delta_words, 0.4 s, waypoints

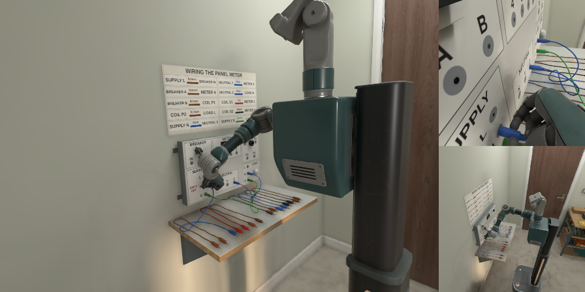R -81 352 1025, -49 77 41, 73 11 68, 2, tips 15 35 105, 18 59 109, 6 45 63, -10 43 56, -22 41 51. Base. Camera 474, -1 15 99, 100 6 0

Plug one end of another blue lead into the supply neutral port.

R right 12 up 14 near 11 tipnear 2 cw 2 tipright 1 open 9t500491501i500509499m500499503r500499500l500500500 B500500500
